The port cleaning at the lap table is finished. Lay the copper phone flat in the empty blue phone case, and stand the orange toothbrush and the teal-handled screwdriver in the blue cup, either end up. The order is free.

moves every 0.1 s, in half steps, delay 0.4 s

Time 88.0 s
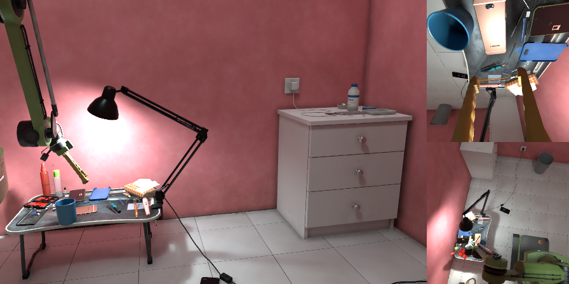C513 R363619594547587515460506592086e337453520

hold
R494504500501502504500
R485512499499502508500
R473524499497504514500
R462534500496508518500
R454544499497508522500
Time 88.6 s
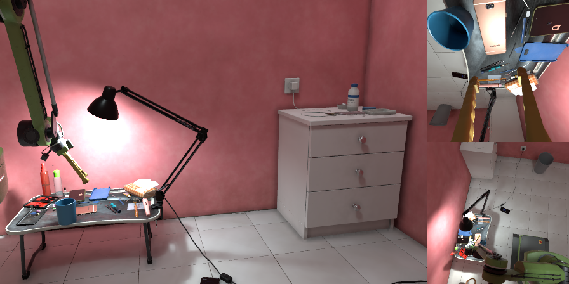C513 R363619594547587515460506591086e338453520

R453552497496508524500
R463556498497508522500
R473554499497506516500
R485548499499502508500
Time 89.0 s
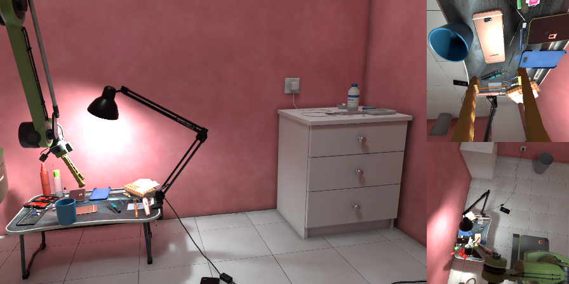C513 R357624594539591512463503593086e338456521

R494542500
R498530499499500502500
R500518500
R500508500
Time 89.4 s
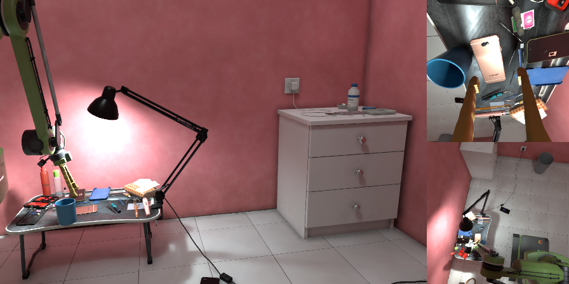C513 R349636594526596509468500595086e338464524

hold
hold
hold
R501506496501500498500
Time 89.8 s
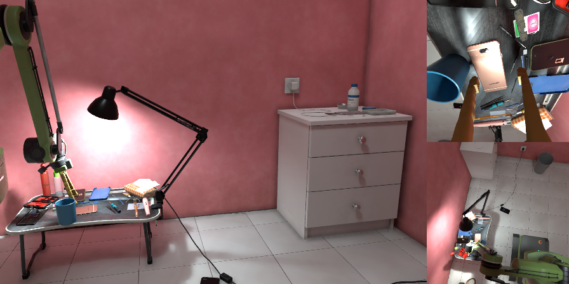C513 R349643594524597508468500595086e338470526

R504516493
R507528492501500498500
R508532488501502498500
R508524484
R506512483501500498500
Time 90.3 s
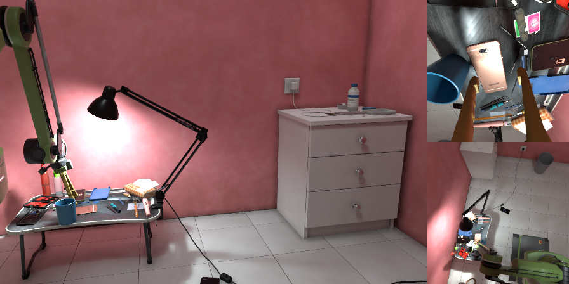C513 R349644594525597509468500595086e338471527

R504508489
R503510492
R501512496
R498512499
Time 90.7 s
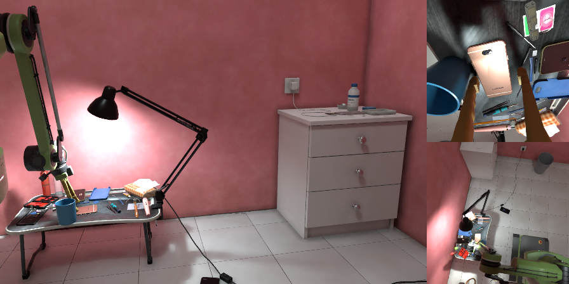C513 R350650591526596509469500595086e338475528

R498510499
R500508500
R500506500
hold
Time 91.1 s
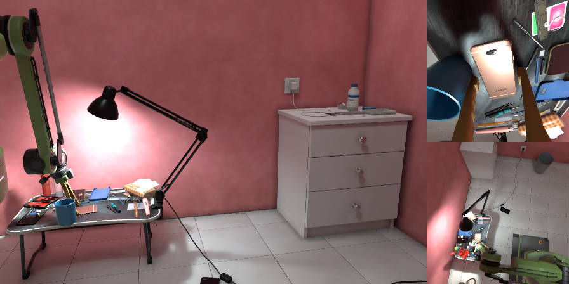C513 R351652590526596509468500595086e338477528

hold
R500506500500500500490
R500504500500500500490
R500504500500500500490
hold
R500506500500500500490
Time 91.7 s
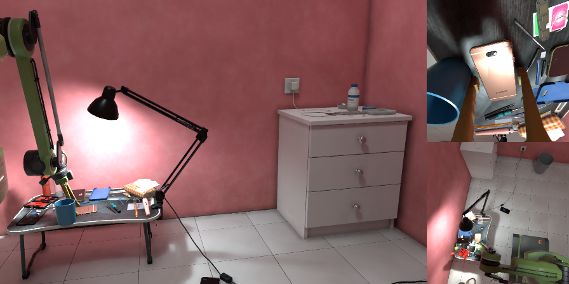C513 R351653590526596509468500595086e338478529

hold
hold
hold
hold
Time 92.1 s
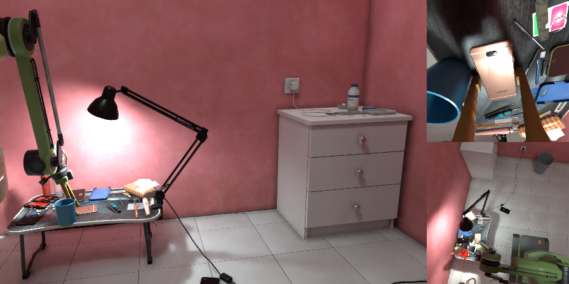C513 R351653590526596509468500595078e338478528

hold
R500500500
R500492500
R501480503
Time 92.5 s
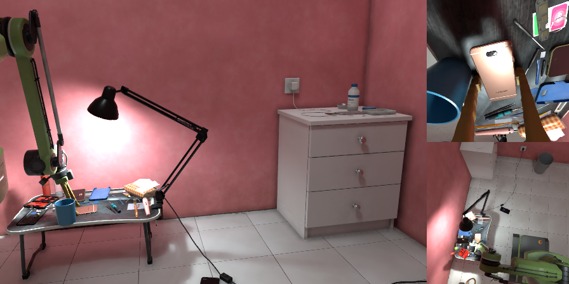C513 R351653590526596509468500595077e338478529

R502466507501496498500
R506462521503486499500
R511466537504476499500
R517476556505462497500
R522484575508452496500
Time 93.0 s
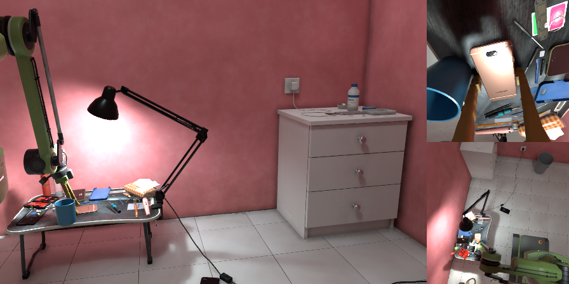C513 R351650590526596509468500595077e339475528

R523492583510446495500
R520492587510442495500
R517494583510440495500
R513494580510440495500
